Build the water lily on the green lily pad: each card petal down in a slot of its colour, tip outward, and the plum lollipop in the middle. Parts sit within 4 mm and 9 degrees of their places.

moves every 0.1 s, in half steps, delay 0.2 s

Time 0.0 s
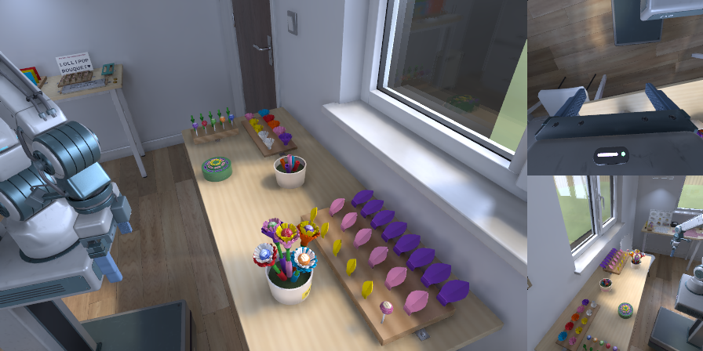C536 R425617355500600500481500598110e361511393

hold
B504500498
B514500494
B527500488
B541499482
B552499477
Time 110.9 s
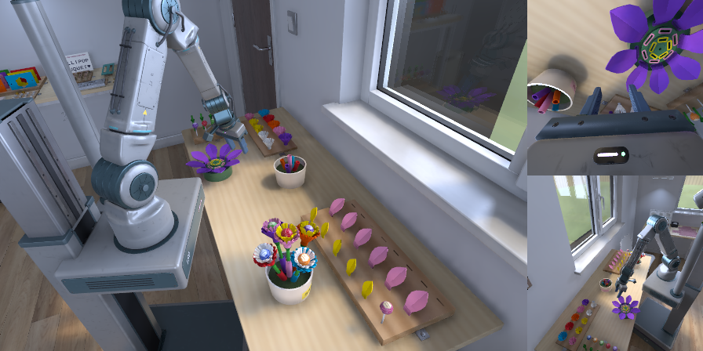C536 R466656506518595527419499558050e440527445

R599502392492524508500
R602502394492524508500
R606502397492526508500
R608500403492526508500
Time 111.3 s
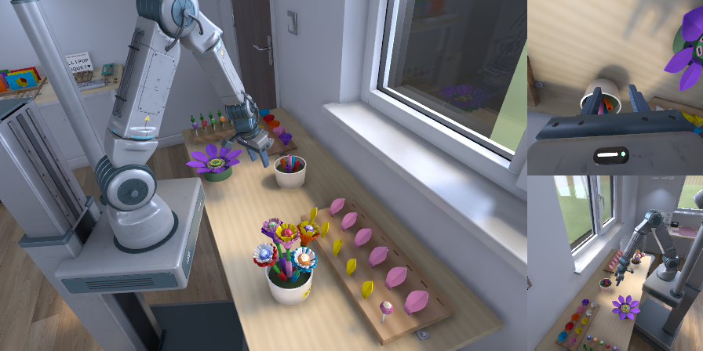C536 R486656483516597518430499571050e453525431

R612500406492524508500
R615502409493524509500e562528438
R617502412493524509500e562534442
R616504417493524509500
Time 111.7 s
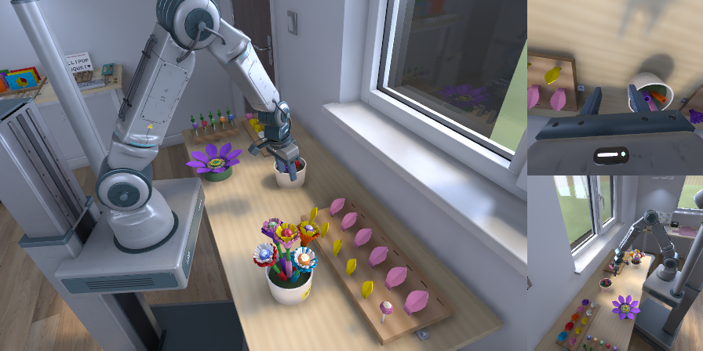C536 R508656463513599510444499583050e465528418

R615506424495524509500
R603514436496520506500
R581522450495516504500
R553528471497510503500
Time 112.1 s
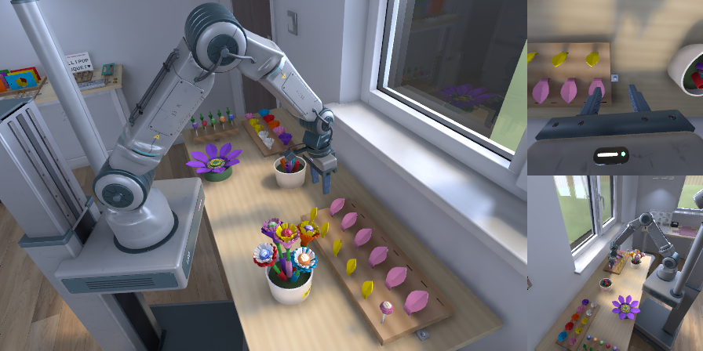C536 R532657446507600504459499591050e478536407

R527526486
R509522496
R502516499
R501512502
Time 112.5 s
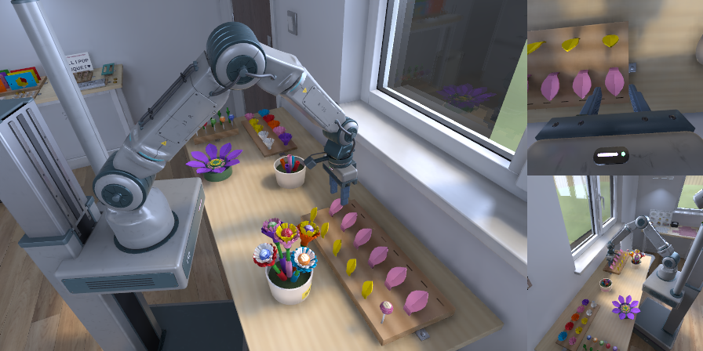C536 R545663438504600502466500594050e486544405

hold
R500502500
hold
hold
hold
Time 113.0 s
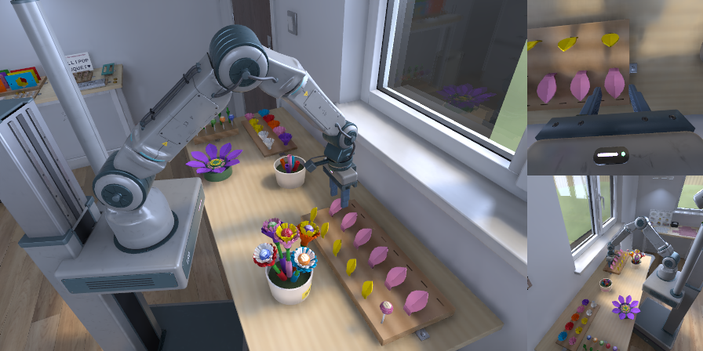C536 R545665438504600502466500594050e487546405

R499502498500502500495
R499506498
R499514498
R500520500
R500522500
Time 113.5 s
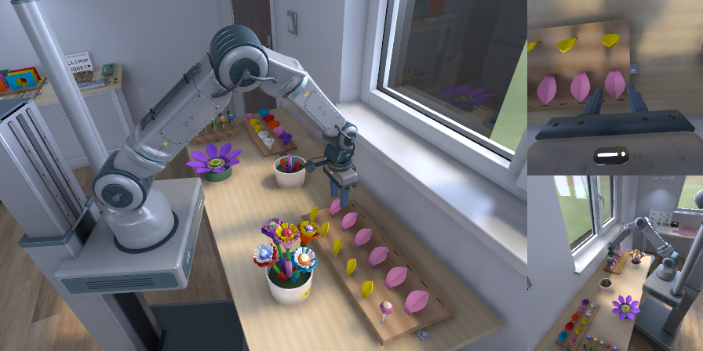C536 R545665438505600502467500594045e487546405

R500520500
R500512500
R500506500
hold
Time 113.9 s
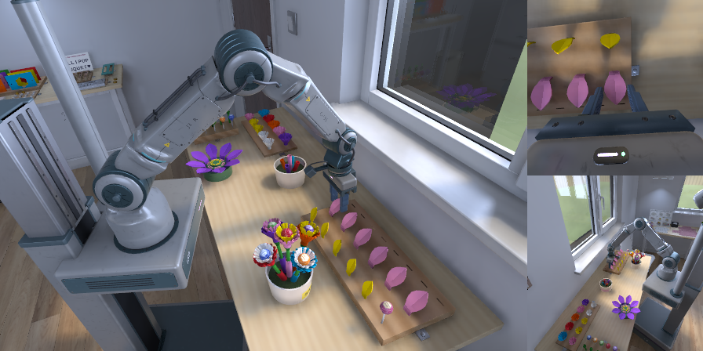C536 R545670438504600502467500594045e489548406

hold
hold
R500500500500500500494
hold
hold
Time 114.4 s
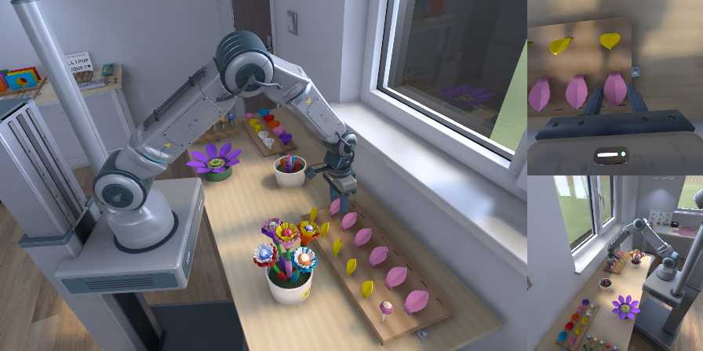C536 R545671438504600502467500594045e489549406

R500500500
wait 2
R500496500
R500488500
R500466500
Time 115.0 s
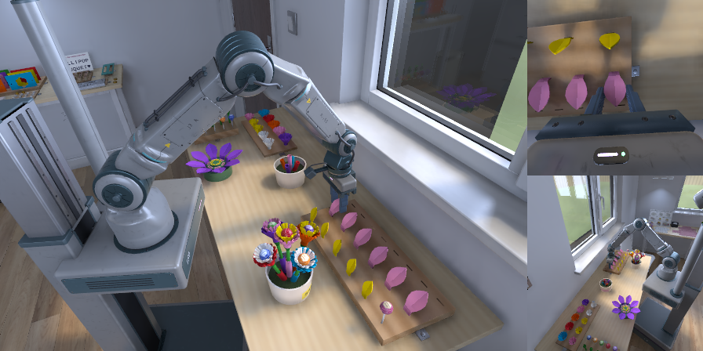C536 R545671438504600502467500594039e489549406

R498444501
R492424506500502500500
R480414515498504501500
R458422534499508503500
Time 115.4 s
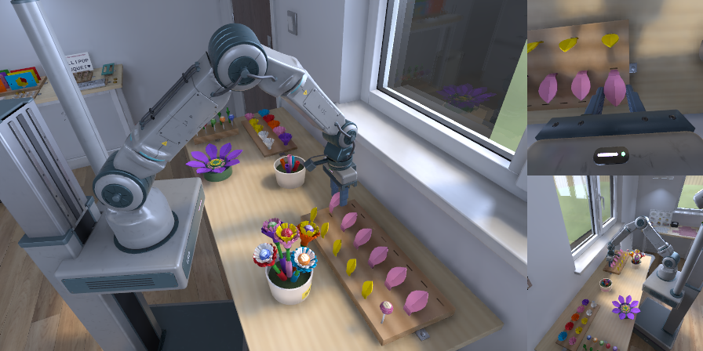C536 R545662438505600502467500594039e486545405

R433440555500512504500
R410466574499516507500
R396486582497518508500e458472540
R390498587497518508500
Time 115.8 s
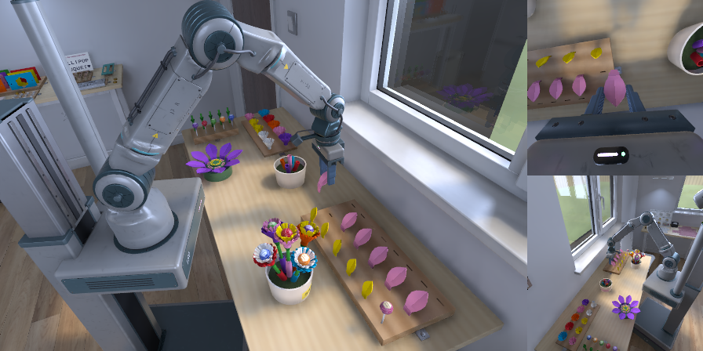C536 R534648447503600501473500596039e476535408

R388502588500518509500
R389502590500520509500
R389502590500520509500
R390502589500520509500
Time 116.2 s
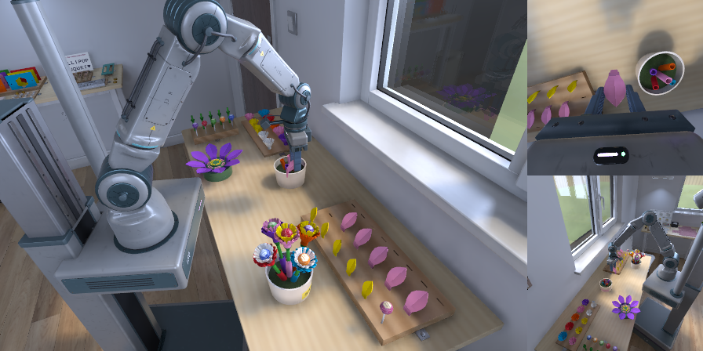C536 R511647465497600500486500599039e468530417

R390502587501520508500
R389502590501518508500
R389504590501518508500
R390512587500518509500
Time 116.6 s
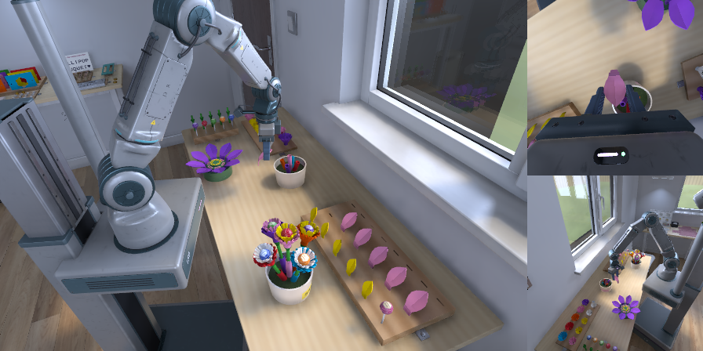C536 R488648483491600500501500600039e461529427

R397522584501518508500
R412534573501516506500
R429542557502514504500
R454544535502508504500
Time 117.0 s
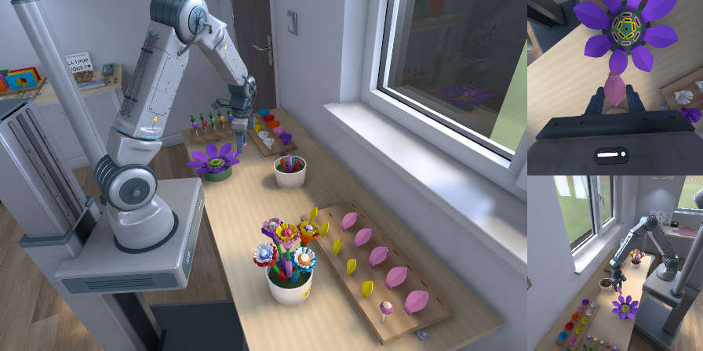C536 R466651501486599502514500599039e456530439

R477538517
R494530507
R499522503
R500512500
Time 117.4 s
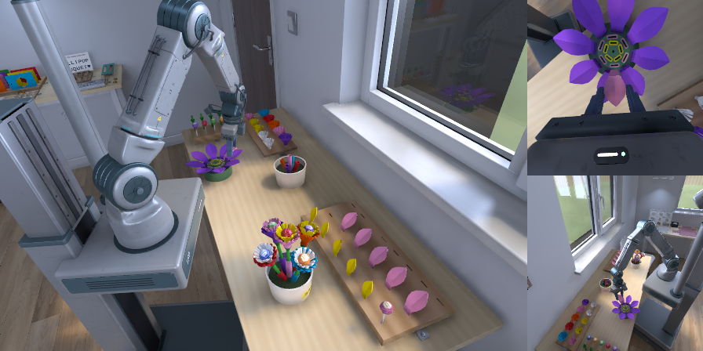C536 R457660508484599503519500598039e455535448

R501504497
hold
R500500500
hold
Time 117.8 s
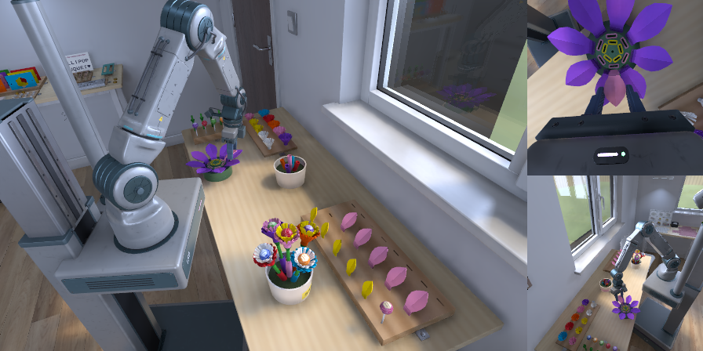C536 R457662508484599503519500598039e456537450

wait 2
R499500498500502500500
R497502499
R494502501
R494504501501500497500
R494506501
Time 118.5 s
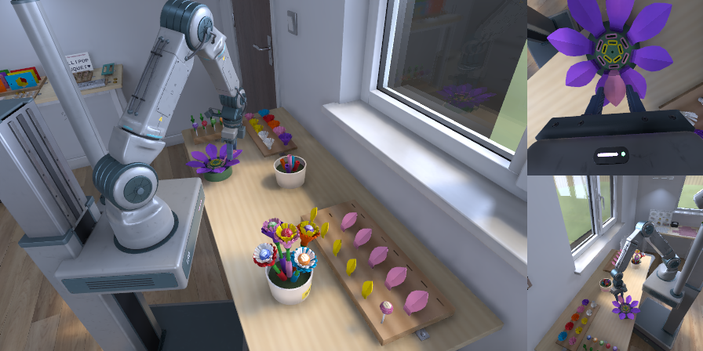C536 R457662508484599503519500598039e456537450

R494506502
R496506502
R498506501498500496500
R496502500496500486500
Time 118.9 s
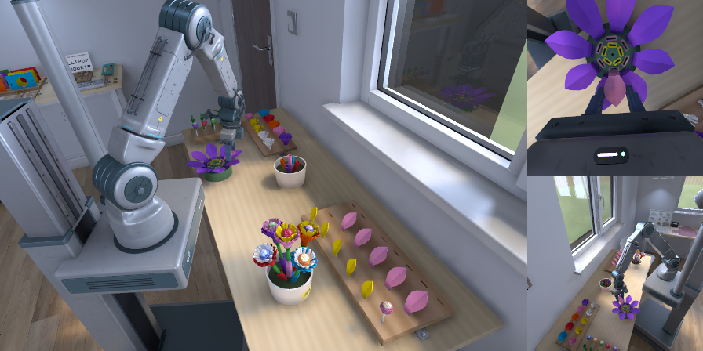C536 R456663508485599503519500598039e455537451

R492498501497500477500
R488496503496500476500
R491498500495500478500
R494502502496500482500
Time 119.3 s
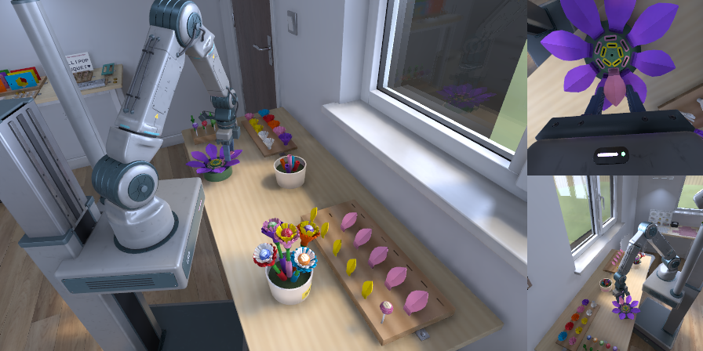C536 R455664508493600502519500598039e449536454

R496506502499500487500
R497508499499500492500
R499508498
hold
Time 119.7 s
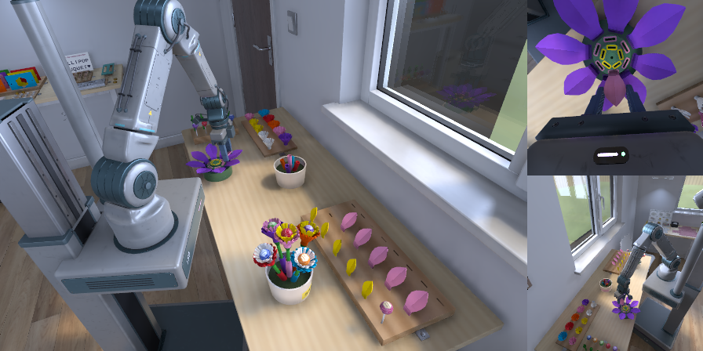C536 R453664509506600500519499598039e439535458

hold
hold
R500500500500500500506
hold
hold
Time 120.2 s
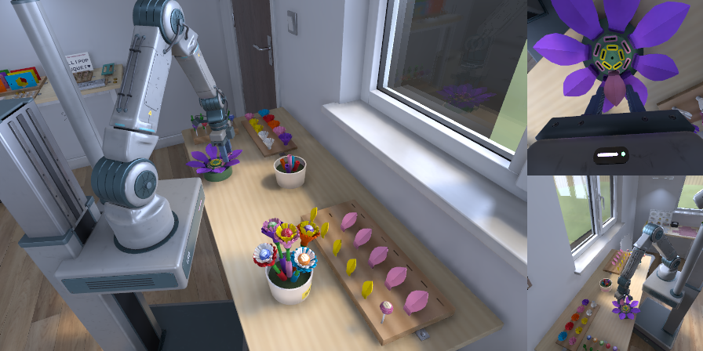C536 R453665509508600499519500598039e438535459

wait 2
R500496500
R500490500
R500480500e505490487
R500470500
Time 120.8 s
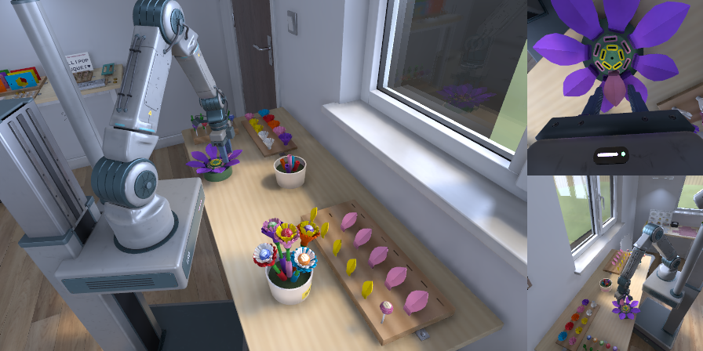C536 R453665509508600499519500598045e438535459

R502464499
R501464497
R504468494
R517478484500498500500
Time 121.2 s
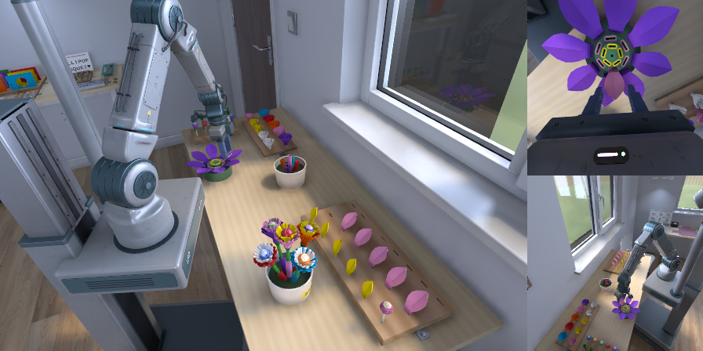C536 R453660509508600499519499598045e438532455

R536490467500494500500
R561498445500490500500
R583500425499486503500
R597502412499484503500
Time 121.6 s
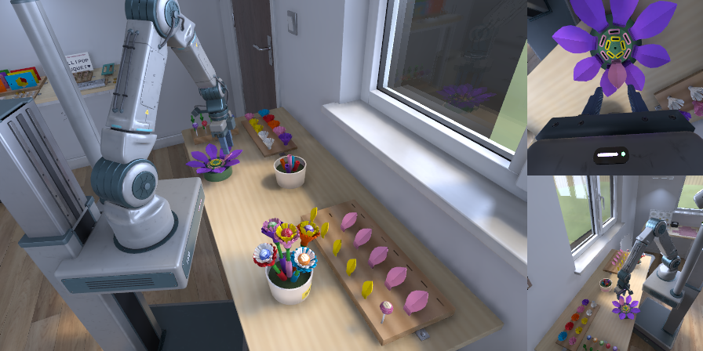C536 R456655506508600499519499598045e439529450

R605502406501484502500
R605502404500484500500
R604502403500484500500
R605502406500482500500
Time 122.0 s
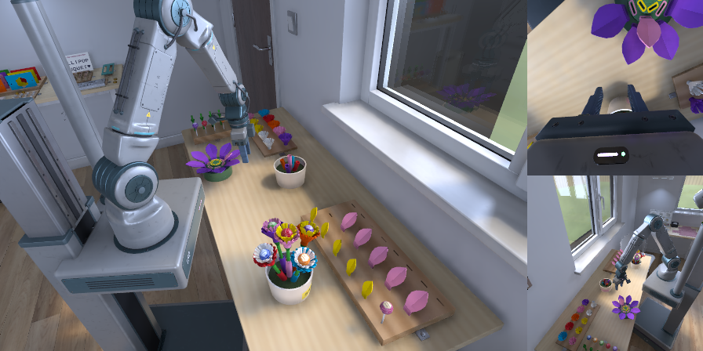C536 R473655491507600500508500600045e449527440

R605502406498482501500
R605502404498484501500
R605502404500484500500
R605502404500484500500
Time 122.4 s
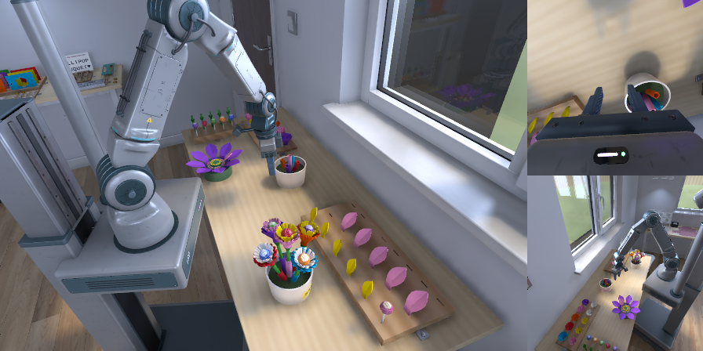C536 R495656471507600501496499600045e459527427

R605502406500482500500
R605502406498482501500
R605502404498482501500e552534429
R602506408500484500500e551540432
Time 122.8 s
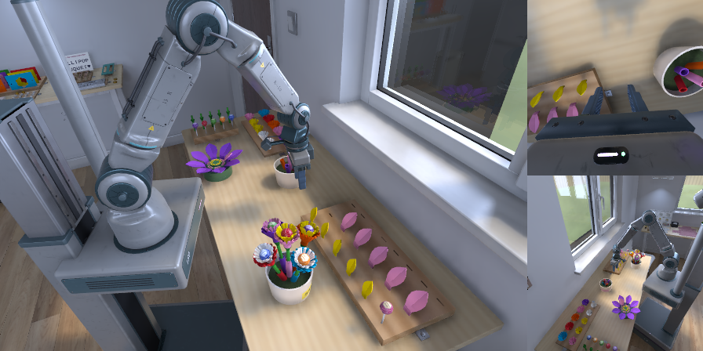C536 R520656449506600502483499599045e470531414

R597510412500486500500
R582518427500488500500
R562524447500490500500
R538526466500494500500
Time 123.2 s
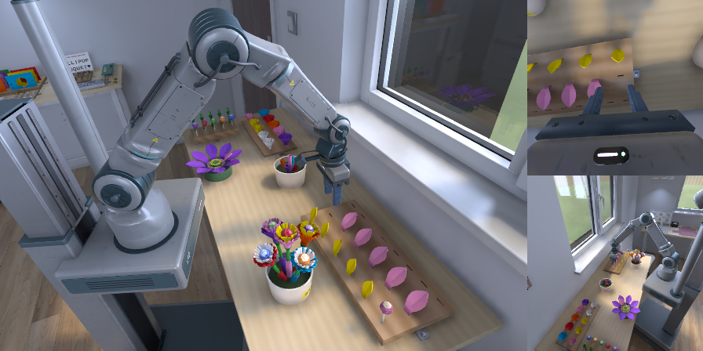C536 R541657430505600502472500596045e480539400

R520524485
R507522497499498498500
R503516501
R500510500
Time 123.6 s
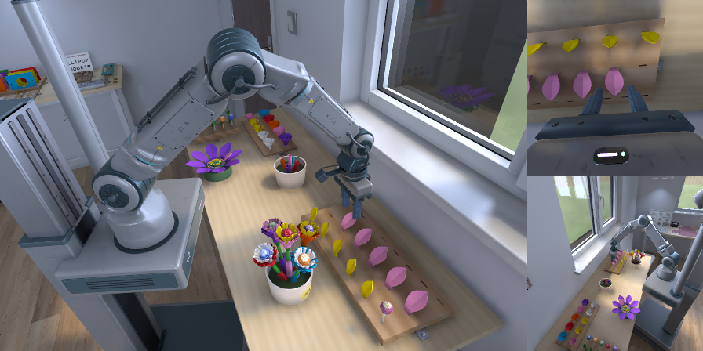C536 R551662422504600502467499594045e487546395

hold
hold
hold
R500500500
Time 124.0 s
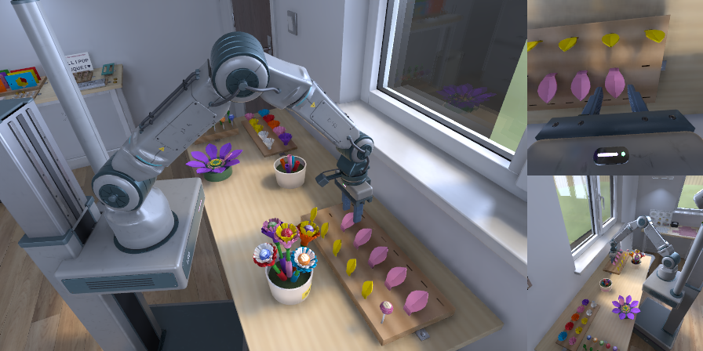C536 R551665422505600502466500594045e488547396

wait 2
R500504500
R500508500
R500514500
R500520500499502503500
R500522500
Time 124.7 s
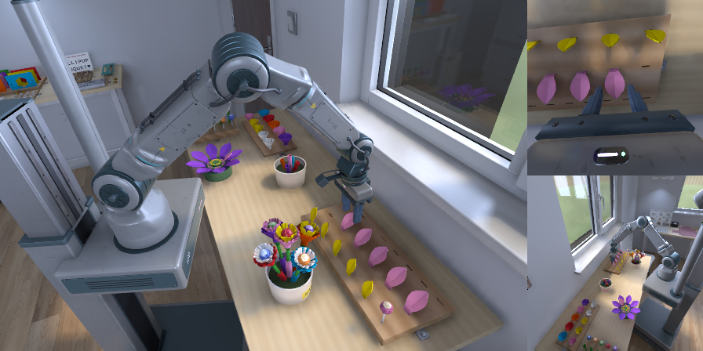C536 R551665422505600502466500594045e488547396

R500520500500500500500
R500514500
R498508501
hold
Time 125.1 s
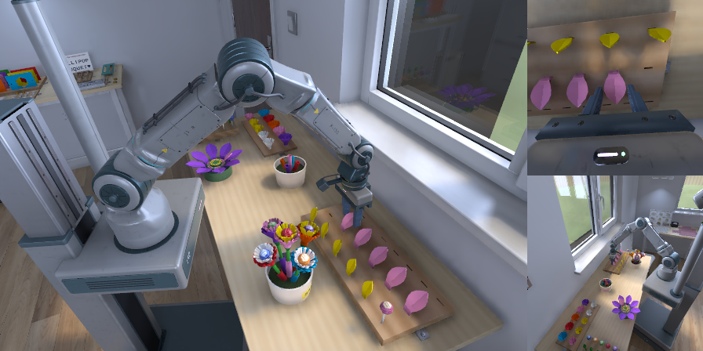C536 R551669422504600502467500594045e490550396

R500500500
hold
hold
R500500500500500500494
hold
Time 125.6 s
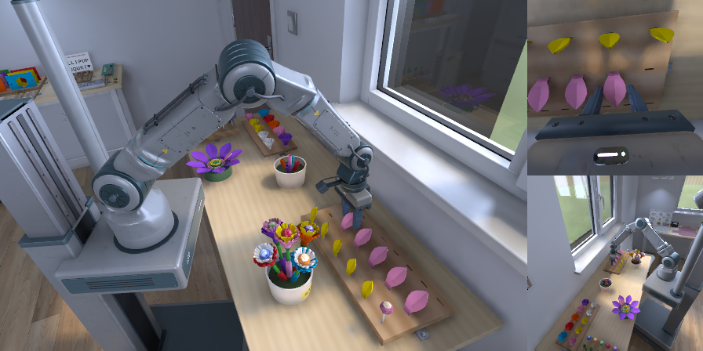C536 R551671422504600502467500594045e490551396

hold
hold
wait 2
R500494500
R500486500
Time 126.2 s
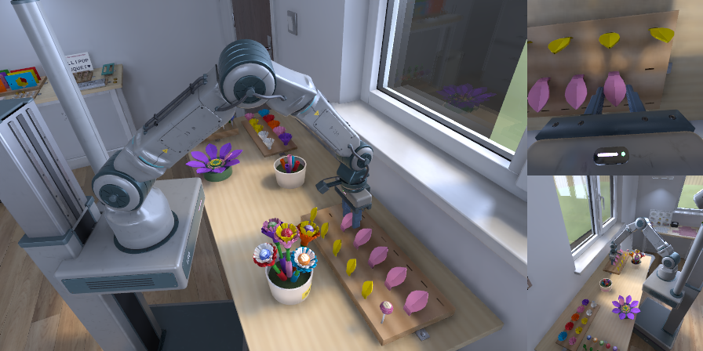C536 R551671422504600502467500594039e490551396

R500468500
R498448501
R492424508
R481412517499498503500
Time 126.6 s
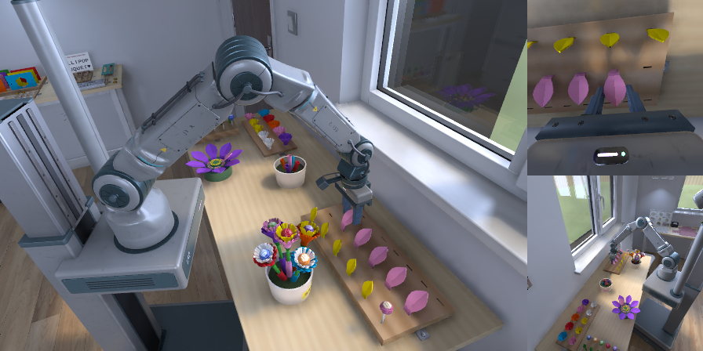C536 R551668422504600502467500594039e489549396

R461420541499494503500
R440440563499490503500
R420466583498488505500
R409486596498486505500
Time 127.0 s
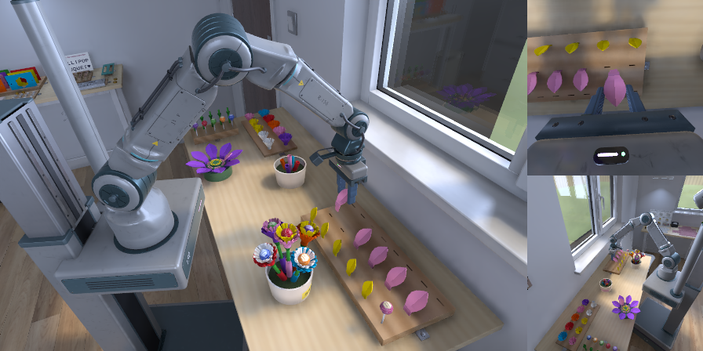C536 R545650428503600501464500593039e481539397

R403498603498486505500
R400502602496486506500
R402502601497486508500e480490544
R404502601499486507500e482494545
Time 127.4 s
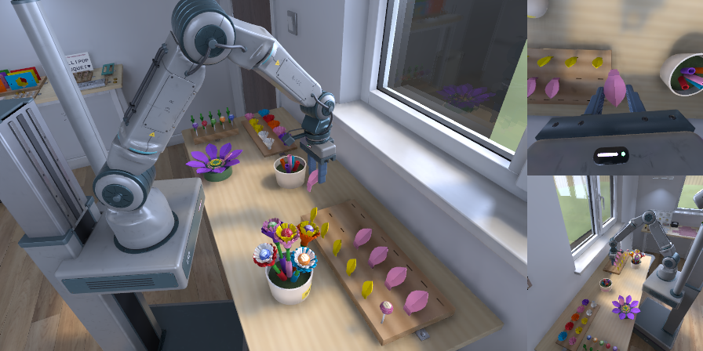C536 R526647448500600500455500589039e473532406

R404500601498486505500e482496549
R400500602498486505500
R400502602496484506500
R404502601496484506500
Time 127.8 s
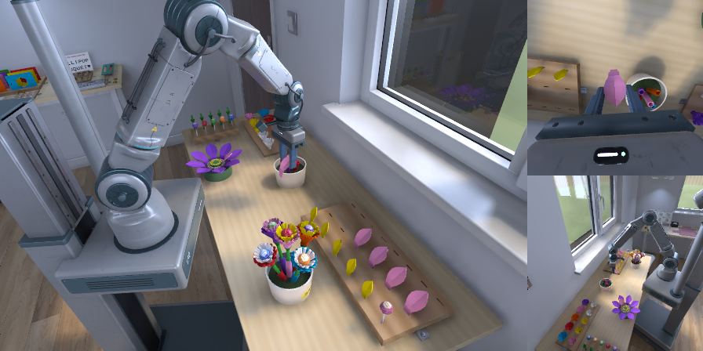C536 R506647468496600497446500584039e468530417

R404502601498486505500
R402502601498486505500
R402502601497486503500
R405502602495486504500
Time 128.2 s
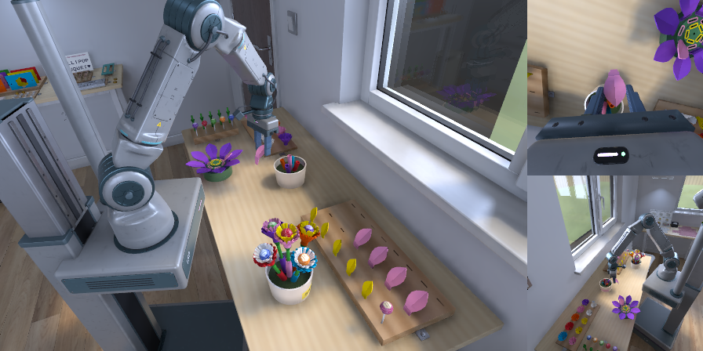C536 R486648489493600494438500578039e465532429

R404502601495486504500
R405504598498486505500
R416510587498488505500
R431520572497490503500
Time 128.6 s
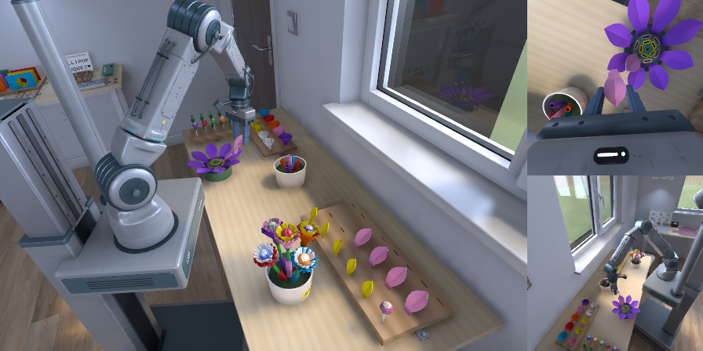C536 R465648510491599490430501571039e461537444

R453534549498492501500
R473542527
R490544511
R497538503
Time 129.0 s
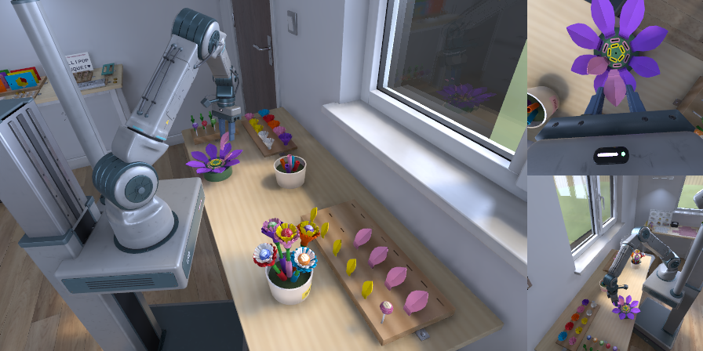C536 R453652523490599487425501567039e458544457

R500530500
R501520497
R501512497
R500506500
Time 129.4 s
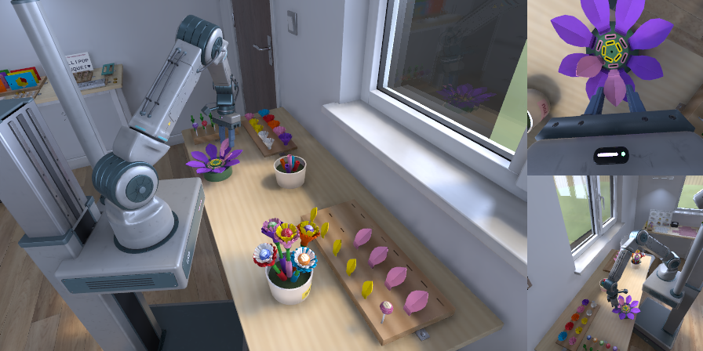C536 R451661525490599488425500566039e459549461

R500502500e510506498
Re509504496
hold
hold
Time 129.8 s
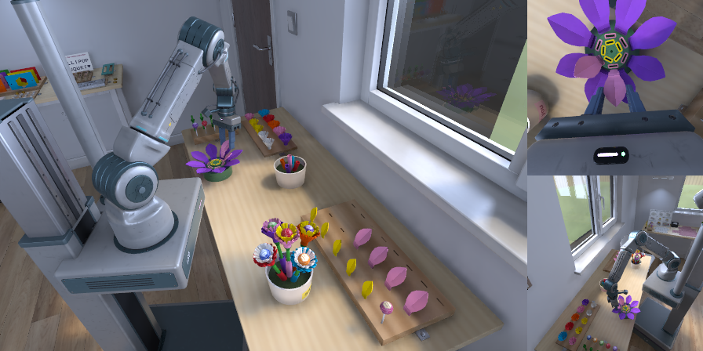C536 R451662525490599488425500566039e459550462

hold
hold
R499500498501498502500
hold
R497502497502498499500
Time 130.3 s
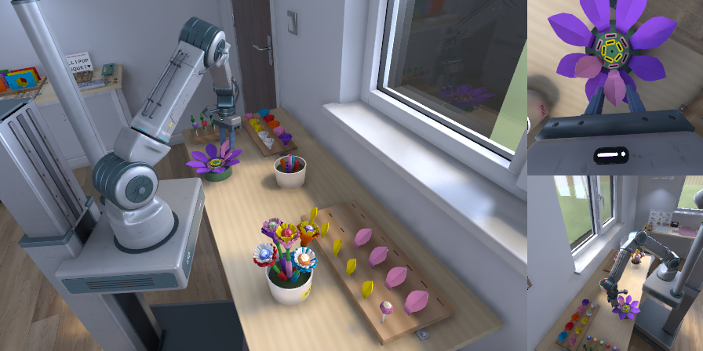C536 R452662524489599488425500566039e460550462

R496502495
R496504495502500499500
R498506496
R498508496502500499500
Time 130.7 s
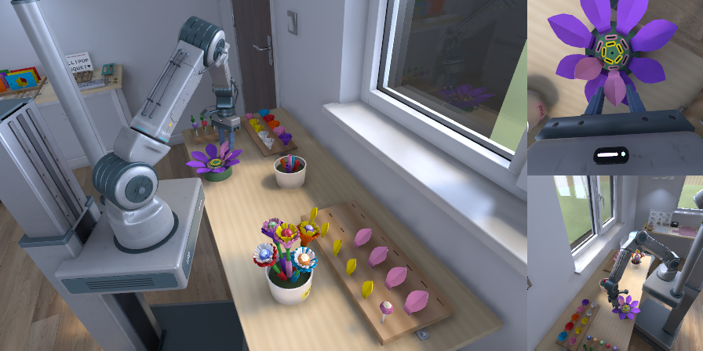C536 R451663524490599489424500565039e460550461

R497506497505500496500
R494500496511500491500
R492496492516500487500
R494496492518500486500
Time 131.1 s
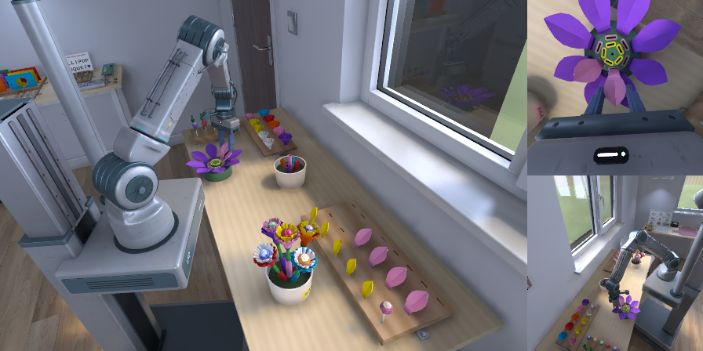C536 R451664523491599491424499566039e459549461

R494500492518500486500
R496504495514500487500
R497506497509500492500
R499508498505500496500
